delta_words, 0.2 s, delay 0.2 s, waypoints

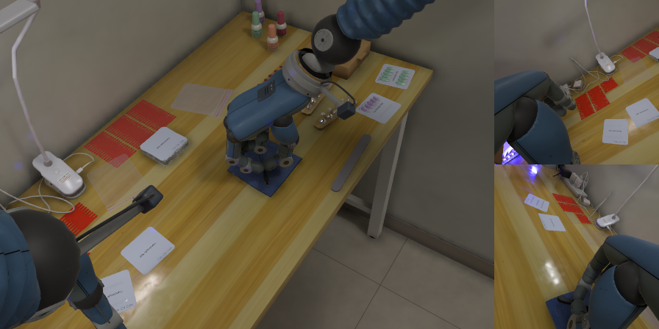R -40 741 625, 0 100 -1, -100 0 -3, 0, tips 29 62 176, 33 84 179, 11 70 112, -19 65 100. L -299 578 278, 0 100 0, 81 0 -59, 154, tips 26 17 196, 37 -167 199, 7 -168 200, -22 -169 194. Camera 776, -7 76 65, 100 10 0

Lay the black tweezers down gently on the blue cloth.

R right 6 down 21 away 7 cw 3 open 1t500502499i500497498m500500500r500500500 L left 1 down 1 near 1 tipaway 0
